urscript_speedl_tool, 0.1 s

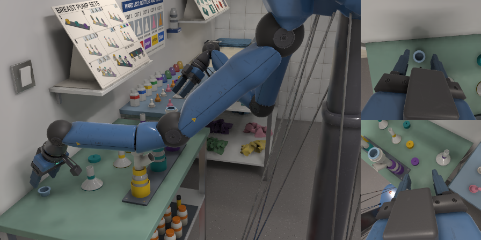R -18 479 1448, -63 71 -33, -47 0 88, 58. L -450 601 984, -47 83 30, 54 0 84, 58. Base. Camera 1485, -1 39 92, 100 2 0

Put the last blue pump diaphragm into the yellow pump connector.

speedl(in_tool([0.000, 0.000, 0.000, 0.00, 0.00, 0.00]), a=5) # right
rq_move(99) # right
speedl(in_tool([0.000, 0.000, 0.000, 0.00, 0.00, 0.00]), a=5) # left
rq_move(99) # left
set_base([0.000, 0.000, 0.00])
